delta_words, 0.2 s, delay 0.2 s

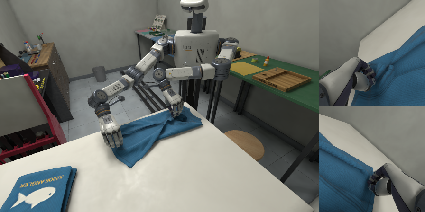R -208 531 467, 13 97 -22, 51 -26 -82, 0, tips 14 43 124, 21 53 125, 4 53 125, -13 51 122, -27 53 109. L 51 519 642, 9 99 -12, -59 15 80, 0, tips 15 -43 123, 21 -56 125, 4 -55 124, -12 -51 122, -28 -54 109. Base. Camera 1362, -3 58 81, 100 5 0

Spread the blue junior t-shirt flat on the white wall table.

R right 0t501501500i500498500m500500500r500499500l500500500 L left 6 down 3 away 9 tipaway 2 cw 1 tipleft 1t501495498i500503499m500500500r500500500l500499500 B500500500
